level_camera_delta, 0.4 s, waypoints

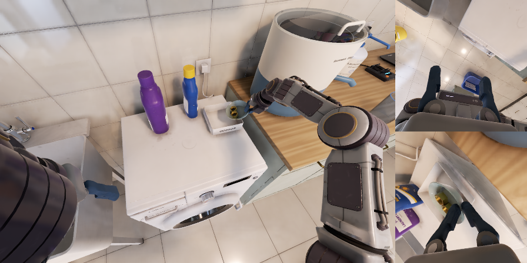R 232 515 497, -27 91 32, 92 34 -19, 3. L -179 270 46, 0 100 0, 82 0 57, 72. Base. Camera 1488, 0 81 59, 100 0 0

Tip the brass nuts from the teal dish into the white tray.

R500499545508517494497 L500500500500500500500 B500500500
